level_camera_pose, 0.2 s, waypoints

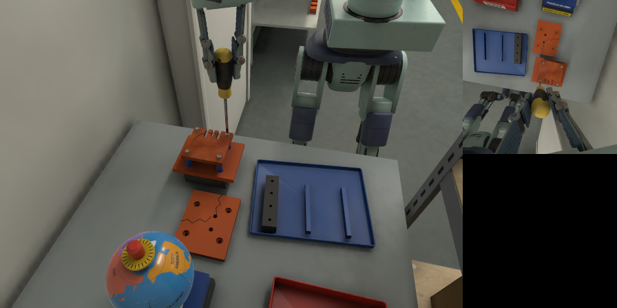R -24 316 494, -1 100 -1, -98 -1 -21, 32. Base. Camera 589, -2 75 66, 100 3 0
R494579374499600499402499479032 B500500500

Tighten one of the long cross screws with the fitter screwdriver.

R494579373499600499423499436023
